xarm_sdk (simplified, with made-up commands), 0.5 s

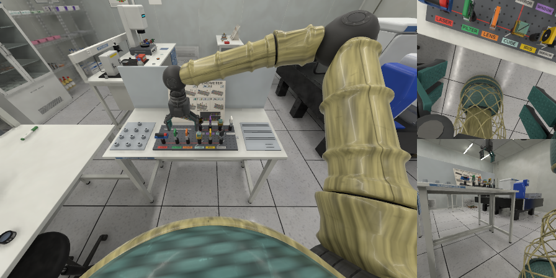R 647 51 1107, 0 0 -100, -11 -99 0, 112. Base. Camera 131 -10 1539, 70 -8 -71, -12 -99 0
arm.set_servo_cartesian([647.0, 50.6, 1107.2, -179.9, 0.1, -6.5])
arm.set_gripper_position(850)
base.move(0.0, 0.0, 0.0)

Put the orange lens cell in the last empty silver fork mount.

finish()
